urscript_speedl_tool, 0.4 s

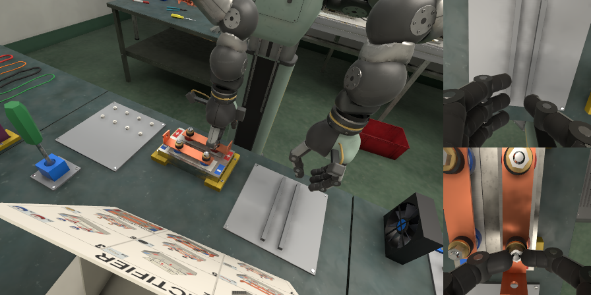R 42 444 449, 1 100 0, 34 0 94, 7, tips 0 -14 128, 23 86 141, 0 11 130, -23 87 141. L 239 378 303, -2 100 -1, -92 -2 39, 14, tips 0 16 145, 23 -15 146, 0 -15 147, -23 -15 146. Base. Camera 517, 9 72 69, 99 -12 0

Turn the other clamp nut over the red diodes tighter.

speedl(in_tool([-0.001, 0.000, 0.000, 0.00, 0.00, 1.17]), a=5) # right
rq_move(255) # right
set_thumb([0.000, 0.002, -0.001]) # right
set_index([0.000, -0.017, 0.007]) # right
set_middle([0.000, 0.000, 0.000]) # right
set_ring([0.000, -0.003, -0.002]) # right
speedl(in_tool([0.000, 0.000, 0.000, 0.00, 0.00, 0.00]), a=5) # left
rq_move(227) # left
set_thumb([0.000, 0.000, 0.000]) # left
set_index([0.000, 0.000, 0.000]) # left
set_middle([0.000, 0.000, 0.000]) # left
set_ring([0.000, 0.000, 0.000]) # left
set_base([0.000, 0.000, 0.000])
